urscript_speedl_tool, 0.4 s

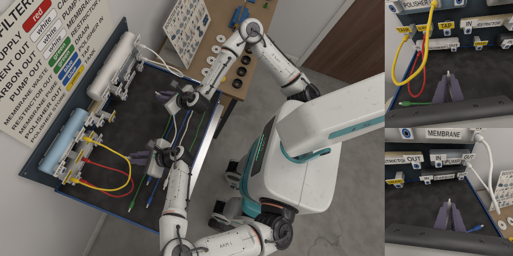R -40 947 524, -52 71 48, 68 0 74, 12. L -136 958 251, -69 71 16, 22 0 97, 12. Base. Camera 1030, 9 92 37, 100 -10 0

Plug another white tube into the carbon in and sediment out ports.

speedl(in_tool([0.020, -0.067, -0.002, 0.52, 0.01, -0.50]), a=5) # right
rq_move(255) # right
speedl(in_tool([0.041, 0.026, 0.004, -0.13, 0.00, 0.14]), a=5) # left
rq_move(254) # left
set_base([0.000, 0.000, 0.000])
